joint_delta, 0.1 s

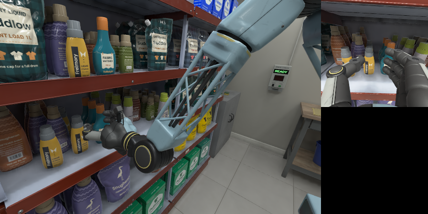R joints -3 31 11 123 27 -65 73, 853 68 175, 98 -19 -6, -19 -98 0, 52, tips 0 -39 176, 30 36 178, 0 36 178, -30 36 178. Torso joints 542. Base. Camera 418 406 444, 44 -83 -35, -87 -49 6

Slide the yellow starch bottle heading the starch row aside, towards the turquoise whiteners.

R494539486433489522498499t500500500i500500501m500500501r500500501 B500500500
